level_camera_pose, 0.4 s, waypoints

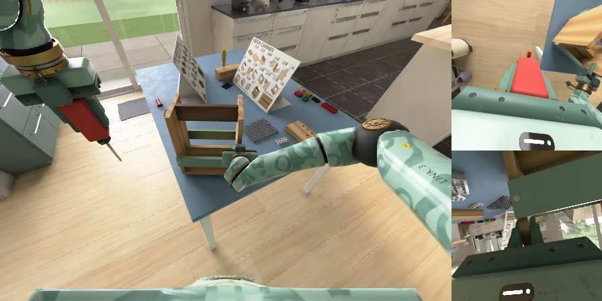R 48 492 419, 3 51 86, -100 -1 4, 15. L -290 241 279, -5 100 5, 93 3 37, 42. Base. Head 0 50. Camera 630, 0 77 64, 100 0 0
R512623355503551586400499504015 L427560320495600505593503537042 B500500500 E500500

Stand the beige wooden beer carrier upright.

R512624353500548587400495503000 L428560320495600505593503537032
